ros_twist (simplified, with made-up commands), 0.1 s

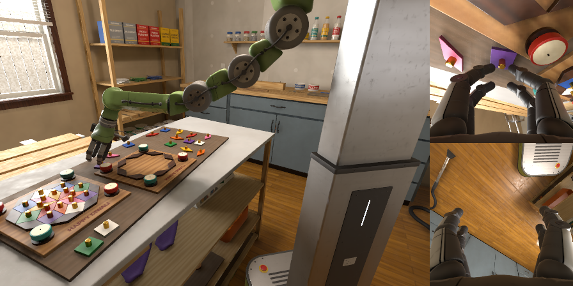R 315 -424 148, 0 0 -100, 0 100 0, 126, tips 18 -74 147, 18 74 147, -18 74 147, -18 -74 147. L 262 846 48, 5 40 -91, -99 12 0, 21, tips 18 19 146, 18 -18 147, -18 -19 146, -18 19 147. Base. Camera -613 558 442, 91 -19 -37, -20 -98 2

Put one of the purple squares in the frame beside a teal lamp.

right_twist: {linear: {x: 0.000, y: 0.000, z: 0.000}, angular: {x: 0.00, y: 0.00, z: 0.00}}
right_gripper: {position: 0.126}
right_thumb: {thumb_x: 0.000, thumb_y: 0.000, thumb_z: 0.000}
right_index: {index_x: 0.000, index_y: 0.000, index_z: 0.000}
right_middle: {middle_x: 0.000, middle_y: 0.000, middle_z: 0.000}
right_ring: {ring_x: 0.000, ring_y: 0.000, ring_z: 0.000}
left_twist: {linear: {x: -0.003, y: -0.004, z: -0.028}, angular: {x: 0.00, y: 0.00, z: 0.00}}
left_gripper: {position: 0.021}
left_thumb: {thumb_x: 0.000, thumb_y: 0.000, thumb_z: 0.000}
left_index: {index_x: 0.000, index_y: 0.000, index_z: 0.000}
left_middle: {middle_x: 0.000, middle_y: 0.000, middle_z: 0.000}
left_ring: {ring_x: 0.000, ring_y: 0.000, ring_z: 0.000}
cmd_vel: {linear: {x: 0.000, y: 0.000}, angular: {z: 0.00}}
